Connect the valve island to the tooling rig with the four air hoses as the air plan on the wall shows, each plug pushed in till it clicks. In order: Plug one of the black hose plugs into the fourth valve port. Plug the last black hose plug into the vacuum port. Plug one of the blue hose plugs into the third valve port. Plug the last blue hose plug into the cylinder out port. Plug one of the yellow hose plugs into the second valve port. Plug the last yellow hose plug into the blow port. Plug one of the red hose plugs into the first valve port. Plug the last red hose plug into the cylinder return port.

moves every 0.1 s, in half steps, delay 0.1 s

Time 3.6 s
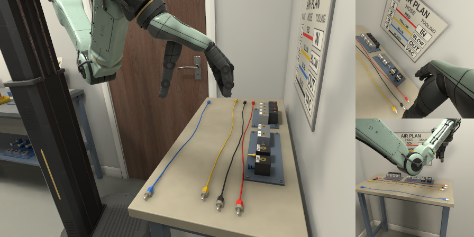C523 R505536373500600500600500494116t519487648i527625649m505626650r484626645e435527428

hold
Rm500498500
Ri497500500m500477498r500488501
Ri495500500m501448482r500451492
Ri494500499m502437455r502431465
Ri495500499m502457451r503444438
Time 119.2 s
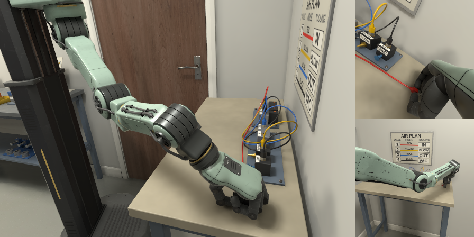C523 R527604351503600509595499469004t522538627i525570629m508552588r486548578e444553419

Rm500500496r500500496
R500500500t500505499i500496499m500500496r500500497
R500498500m500500496r500500497
R500492500i501495499m500500496r500501497
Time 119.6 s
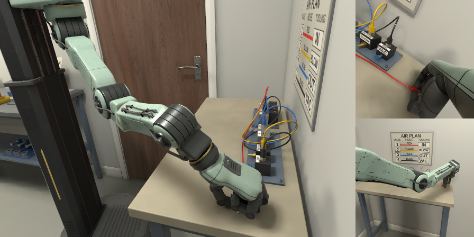C523 R527604351503600509595500469003t522539628i524569630m508552582r486548573e444553419

R500486500t501505499m500500496r500501497
R501482502
R501480502t501506498i501494498m500501497r500501497
R500478500
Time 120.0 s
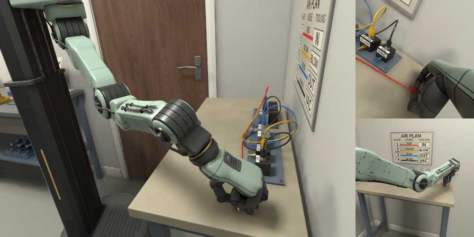C523 R527601351503600509595500469002t522540628i525568630m508553578r486550570e444553419

R500478500
R500486500m500501499r500502499
hold
hold
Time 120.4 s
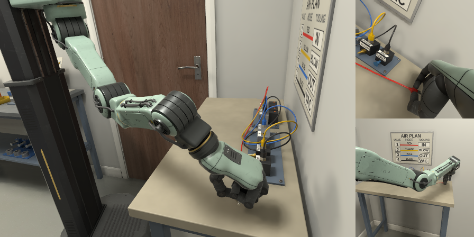C523 R527598351503600509595500469003t522540628i525568631m508554576r486552568e444552419

hold
R502474506501504493500t501511495i501490494m500499501r500499501
R505446511504508483500t503518491i503484490
R505426517506514474500t503520490i504482489
R508412523510518467500t503520490i504482489r500500499
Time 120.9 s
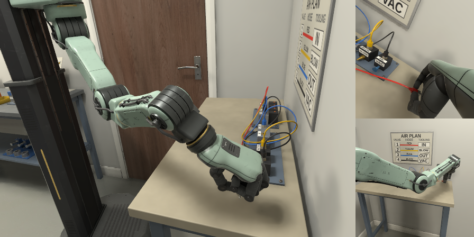C523 R528590352512599510593492465000t522541628i525567630m508553577r486551569e442558421

R513402531514520461500i504481488m500501499
R518394538520522459500
R521396545529524466500
R527400554536526472500
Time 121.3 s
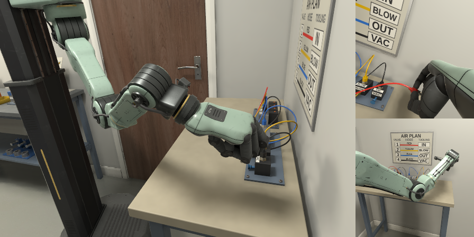C523 R533567360542589517581472448000t522542628i525568631m508554576r486551568e438565425

R532416560537528474500
R534434566538530471500
R537458571538532473500
R539474577537532475500
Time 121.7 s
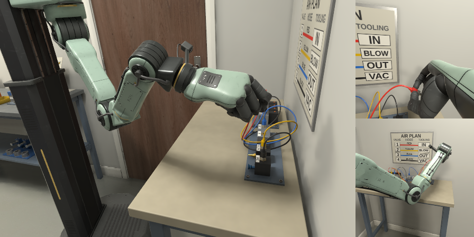C523 R540549374564572527560475424000t522542628i525568631m508554576r486551567e440571433

R540486579534534477500
R540496579533536480500
R541502576528538479500
R541504572522540480500
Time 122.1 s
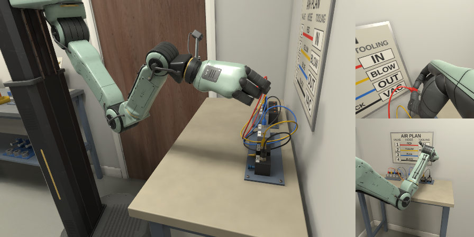C523 R550546391582553524534490406000t522542628i525568631m508554576r486551567e442580449

R539508566518540481500
R534514559512538482500
R533516551507536482500
R529524544505534481500
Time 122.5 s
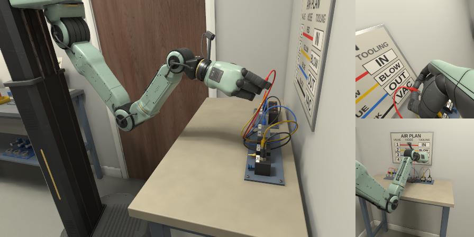C523 R558547404592538503504498400000t522542628i525568631m508554576r486551567e444585465

R526534537500532480500
R525542533498528479500
R521558530498524479500
R515580524497520484500
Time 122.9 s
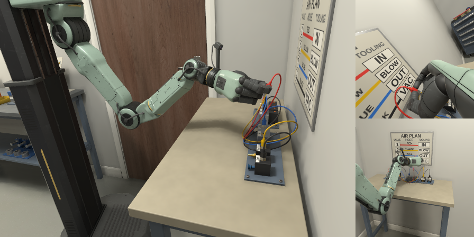C523 R564554411595523482481500402000t522542628i525568631m508554576r486551567e443589475

R510588519496516486500
R505586513496512491500
R501576508
R499560503501502497500
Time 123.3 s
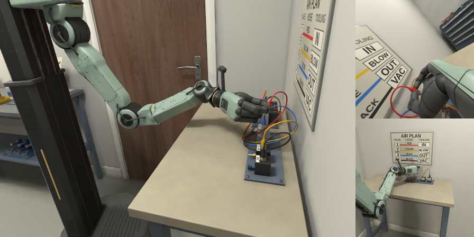C523 R566573415595515471471499404000t522542628i525568631m508554576r486551567e439591480

R498540501
R498518501
hold
hold
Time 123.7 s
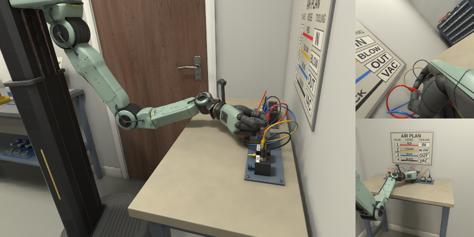C523 R566580415595514471470500405000t522542628i525568631m508554576r486551567e438592480

hold
R500512500
R500524500t503518491i504480486
R500524500
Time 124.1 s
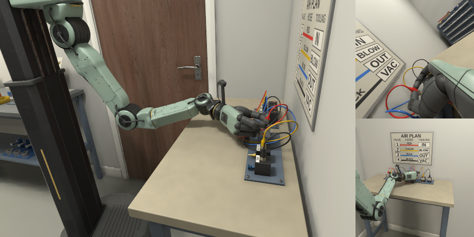C523 R566583415595514471470500405000t522542628i525568631m508554576r486551567e437592480

R500516500
R500510500
R500508500t502520489i504480487
R500508500
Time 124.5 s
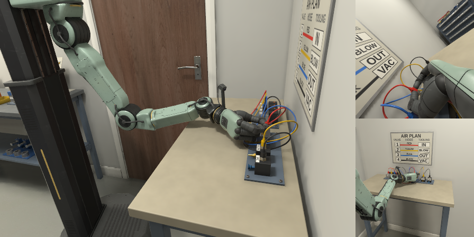C523 R566585415595514471470500405000t522542628i525568631m508554576r486551567e437592480

R500508500
R498506501
R498506501
R496508500
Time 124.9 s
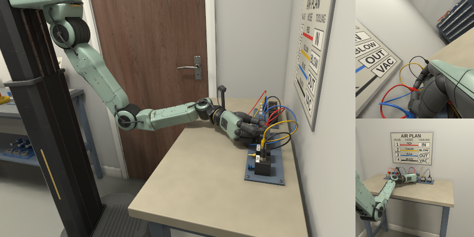C523 R566586415595514471470500404000t522542628i525568631m508554576r486551567e437592480

R494510500
hold
hold
R493512499498500505500
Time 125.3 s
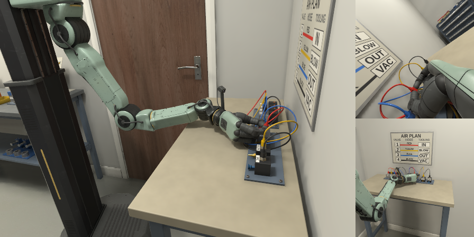C523 R565587415595513471470500404000t523542628i525568632m508554576r486551567e436593480

R489518500495500509500
R489522500494500507500
R493522499494500507500
R496526500
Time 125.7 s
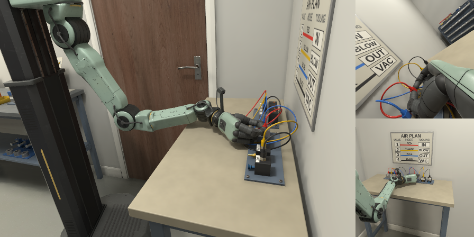C523 R564588415594516470471495405000t524541629i525568632m508554576r486551567e435593480

R496528500
R497532499
R497532499
hold
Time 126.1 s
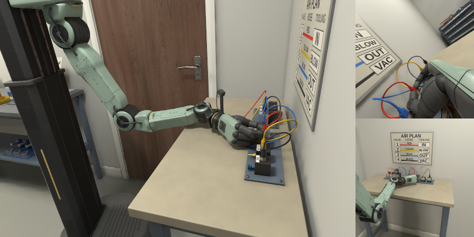C523 R564590415594516470471495405001t526541629i525568631m508554576r486551567e435593480

R498530501t499522488i504479487
hold
R498526501
R497518499503500501500
R498508501506500498500
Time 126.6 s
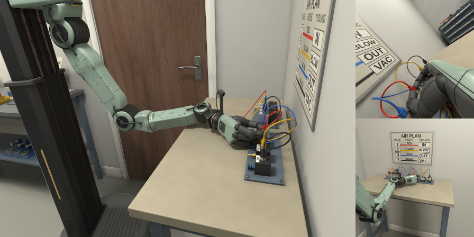C523 R564590415594516470471496404000t527542629i525568632m508554576r486551567e435593480

R500500500505502496500
R500494500504502494500
R500494500
hold
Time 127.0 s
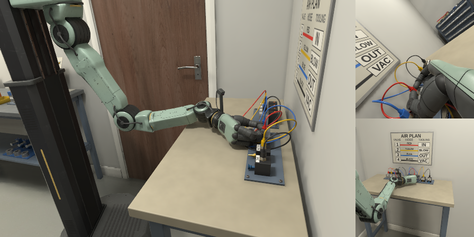C523 R564590415594514470470500405000t525542630i525568632m508554576r486551567e435593481

hold
R498498501t500519489i504481487m500499501r500500501
R498500501t499509494i502493493m500499506r500498505
Rt498496498i499507497m500500507r500500508
Rt498491501i499512499m500499510r500498510
Rt498490502i498512500m500499508r500498509
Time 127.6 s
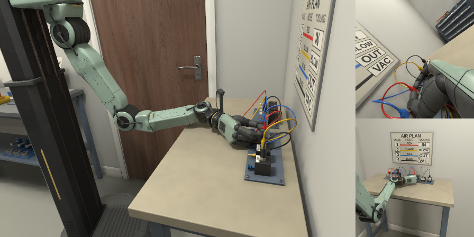C523 R564589415594514470470500405003t524540628i524571629m508553582r486550574e435593481

R497502499t498492501i499506501r500498507
R488498503t498495499
R473492507501498502500i500499500
R455486511502496506500
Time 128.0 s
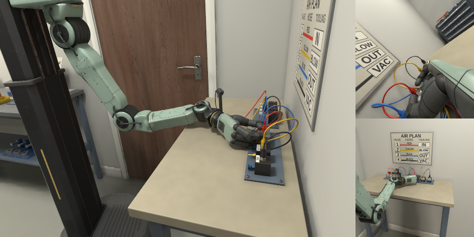C523 R562589416594515470470500405017t522530629i523580631m508552589r486548582e432595481

R442476507502494510500t500502500r500501499
R437468501504490514500t501503500r500501498
R437462494505488517500r500500498
R439460489503484518500
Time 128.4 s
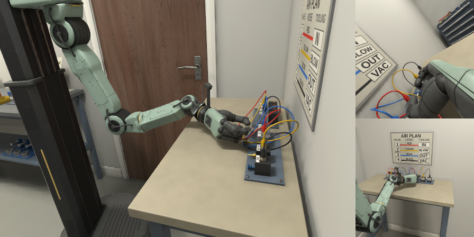C523 R549584417594524476476501403015t522532629i523580630m508552589r486549581e421599482

R442460477501480517500
R444458465500478515500
R445456458499478513500
R445456456498476512500
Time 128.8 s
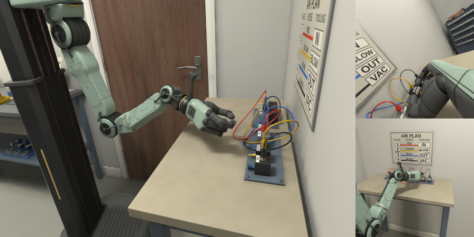C523 R536575412593536491491499400015t522533629i523580630m508552589r486548580e415600479

R444456454497474508500
R444454450495474509500
R442452446493474509500
R446454449491474510500
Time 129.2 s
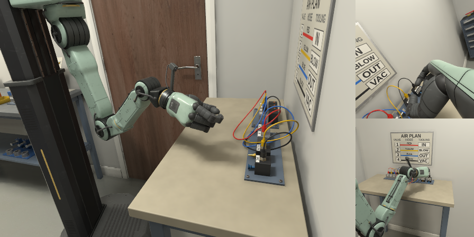C523 R523565402590542508510496401015t522533629i523580630m508552589r486548580e415598469

R452460453492476508500
R459466461494480507500
R470476469493486505500
R481484482495490504500
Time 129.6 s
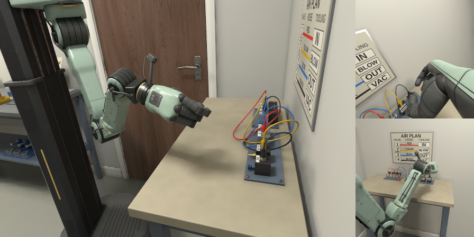C523 R512557393585548520527492404015t522533629i523580630m508552589r486548580e416595458

hold
hold
hold
hold
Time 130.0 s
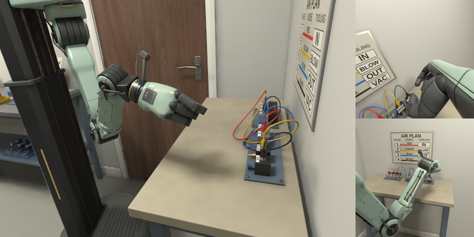C523 R511556391584550522530491405015t522533629i523580630m508552589r486548580e416594456

hold
hold
R500500500
hold
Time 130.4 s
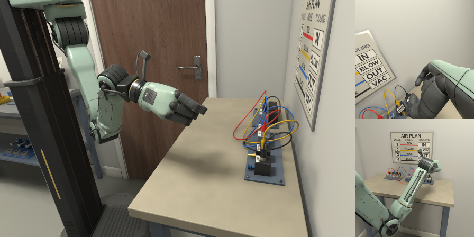C523 R511556391584550522530491405015t522533629i523580630m508552589r486548580e416594456

hold
hold
hold
hold
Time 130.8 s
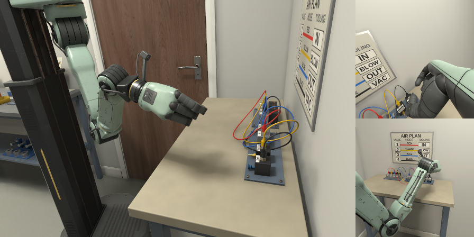C523 R511556391584550522530491405015t522533629i523580630m508552589r486548580e416594456

done
